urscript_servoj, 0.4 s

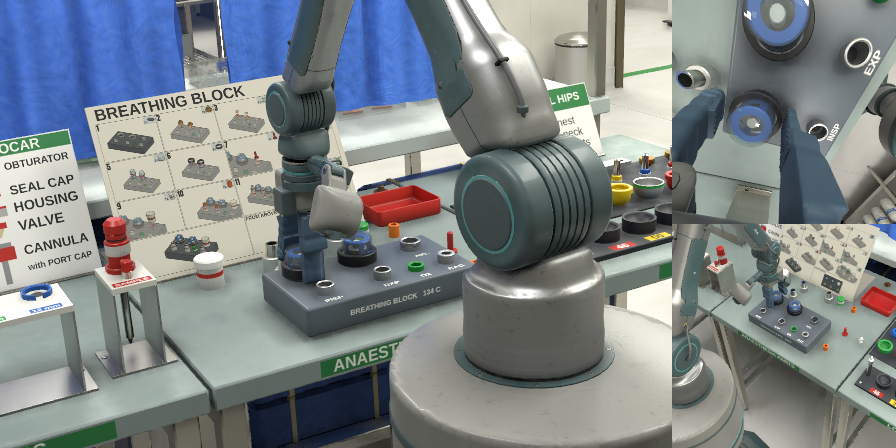R joints -12 31 119 1 30 -85, 485 102 62, 0 1 -100, -99 -12 0, 69. Torso joints 161. Base. Camera -941 559 673, 89 -31 -34, -35 -93 -6
servoj([-0.2162, 0.5350, 2.0799, 0.0201, 0.5247, -1.4894])
rq_move(60)
set_torso([0.161])
set_base([0.000, 0.000, 0.0000])

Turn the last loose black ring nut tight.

servoj([-0.2112, 0.5392, 2.0721, 0.0037, 0.5298, -1.6400])
rq_move(97)
set_base([0.000, 0.000, -0.0003])
